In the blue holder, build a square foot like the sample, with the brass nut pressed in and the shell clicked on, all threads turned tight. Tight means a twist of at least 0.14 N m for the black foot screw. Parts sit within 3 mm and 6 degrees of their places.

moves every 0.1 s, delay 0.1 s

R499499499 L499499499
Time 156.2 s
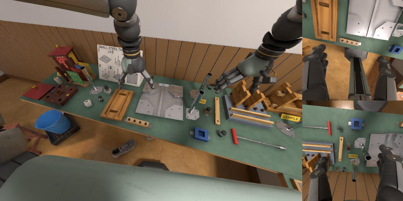C552 R590579325500600501401500512126t500425645i523574647m500574647r477574647e617494255 L483583335500600500599500487126t500576645i523426647m500426647r477426647e418494300

Li500498499r500498499
Li500490495r500490495
Li500486493r500486493
Li500480489r500480489
Li500484491r500484491
Li500487491r500487491
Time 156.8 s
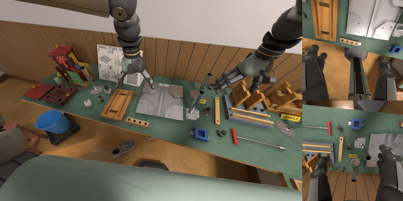C552 R590579325500600501401500512126t500425645i523574647m500574647r477574647e617494255 L483583335500600500599500487126t500576645i523410638m500426647r477410638e418494300

Li500491492r500491492
hold
hold
L492504501500495500500t500496500m500504500
L480510504500488500500t500493500m500507500
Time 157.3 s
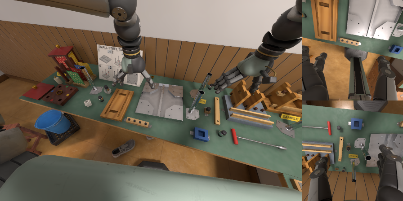C552 R590579325500600501401500512126t500425645i523574647m500574647r477574647e617494255 L483583335500600500599500488126t500576645i523398629m500426647r477398629e418494300

L466517508500480500500t500490500m500510500
L455522511500472500500t500489500m500511500
L448526513501468500500t500490500m500511500
L447526513501468500500t500492500m500511500e467521497
L446526514500467500500t500494500m500511500e469521495
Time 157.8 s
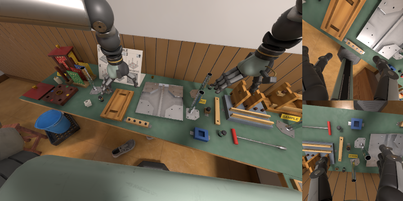C552 R590579325500600501401500512126t500425645i523574647m500574647r477574647e617494254 L462595341500600500594500534103t500562646i523398629m500441647r477398629e404502300

L448526514500467500500t500494500m500511500e472522495
L447527515500467501500t500494499m500511500
L447525516501469501500t500493499m500511500
L447525516501469501500t500492499m500504500
L447525515501468500500t500491500m500505500
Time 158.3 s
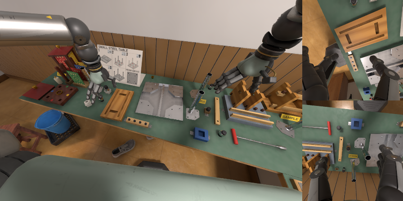C552 R590579325500600501401500512126t500425645i523574647m500574647r477574647e617494254 L433609350500600500557500582078t500553645i523398629m500457647r477398629e388515297

L447524514501468500500t500491500e485519495
L447523514500468501500t500491500e488519497
L446523513500467501500t500497500i500500501m500509499r500500501e487524497
L447523512501466501500t500485498i500502502m500529493r500502502e488525497
L448521511501466501500t500501500i500500501m500499500r500500501e492519498
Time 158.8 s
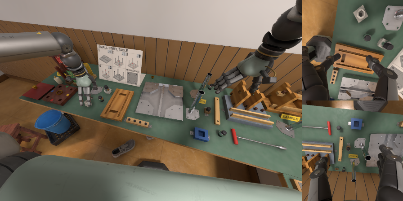C552 R591579325500600501401500512126t500425645i523574647m500574647r477574647e617494254 L403623358501600499498501600062t500544645i523397629m500464646r477397629e378527293

L450520510501468501500t500499500m500492501e495520501
L455519508501471501500t500498501m500488503e496521502
L461518507500475500500t500499500m500493500
L473519505500482500500t500501500m500497500
L487522502501491501500t500502500
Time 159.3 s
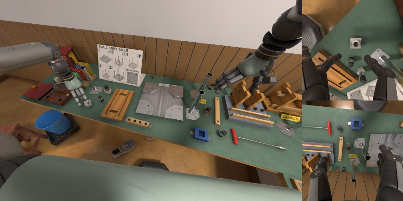C552 R591578325500600501401500512126t500425645i523574647m500574647r477574647e617494255 L379634363501600499446501584058t500539645i523397629m500463647r477397629e376538293

L497517500501497501500
L500507499
hold
hold
hold
hold
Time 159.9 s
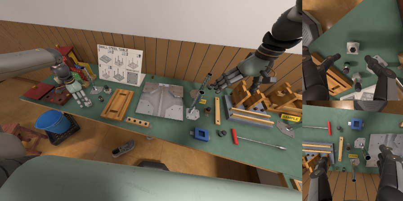C552 R591578325500600501401500512126t500425645i523574647m500574647r477574647e617494254 L377640364500600500442500582062t500541645i523398629m500461647r477398629e376541295

L501498498
L501497498
hold
hold
L501501499
L502511499e502509504
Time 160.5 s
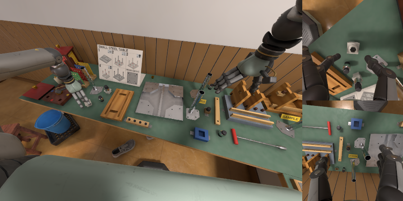C552 R591578325500600501401500512126t500425645i523574647m500574647r477574647e617494255 L377640364500600500442500582062t500541645i523398629m500461647r477398629e376541295

L502522500e503517506
L501528500e504519507
L501526500
L501521499
L501515499e504513504
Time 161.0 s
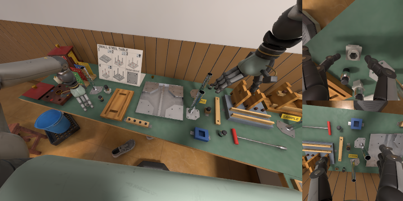C552 R591578325500600501401500512126t500425645i523574647m500574647r477574647e617494254 L378652364500600500442500582062t500541645i523398629m500461647r477398629e377547297

L501508499e502512502
Le501505502
hold
L501498499500501500500
hold
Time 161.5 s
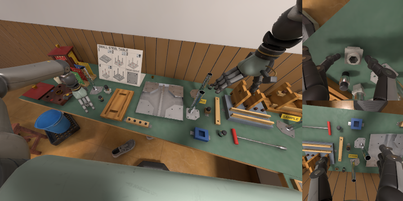C552 R591578325500600501401500512126t500425645i523574647m500574647r477574647e617494254 L378655364500600500442500582062t500541645i523398629m500461647r477398629e377551297

hold
L500498499t500498500m500502500
L499498499t500495500m500505500
hold
Lt500495500m500505500
Lt500495500m500505500
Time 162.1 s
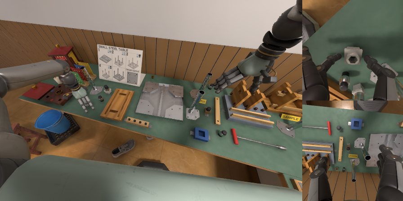C552 R591578325500600501401500512126t500425645i523574647m500574647r477574647e617494254 L377655364500600500443500582055t500538645i523398629m500465647r477398629e377551297

Lt500495500m500505500
Lt500495500m500505500
Lt500495500m500505500
Lt500494500m500505500
Lt500494500m500505500
Lt500495499m500507498
